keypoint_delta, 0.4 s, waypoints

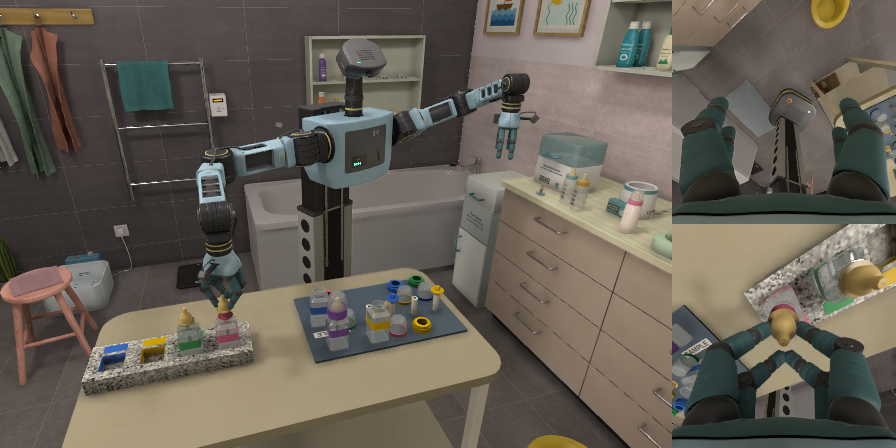R -271 601 859, 0 100 0, -98 0 22, 20, tips 18 -18 131, 19 18 131, -19 7 130, -19 -4 130. L 582 387 1432, 0 100 0, -30 0 -95, 112, tips 19 66 131, 19 -66 131, -19 -66 131, -19 66 131. Base. Camera 757, 0 42 91, 100 0 0

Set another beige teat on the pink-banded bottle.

R500514500486500503514500497t500508498i500487495m500489495r500511494 L500500500500500501501500500 B500500500
